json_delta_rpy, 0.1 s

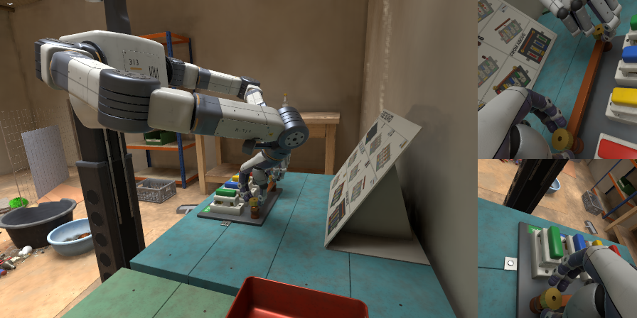R 515 -86 863, 0 1 -100, -88 48 1, 29, tips 15 25 124, 24 68 125, 7 69 125, -10 40 66, -21 38 59. L 510 113 863, -1 0 -100, -75 66 1, 29, tips 15 -24 124, 24 -68 125, 7 -69 125, -10 -41 66, -22 -39 59. Base. Camera 734 -684 1138, -38 89 -25, 92 38 -5

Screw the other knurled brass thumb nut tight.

{"right": {"position": {"x": 0.2, "y": 0.1, "z": 0.4}, "rotation": {"roll": 0.1, "pitch": 0.0, "yaw": 12.5}}, "left": {"rotation": {"roll": 0.0, "pitch": -0.2, "yaw": 8.7}, "grip": 0.31}}
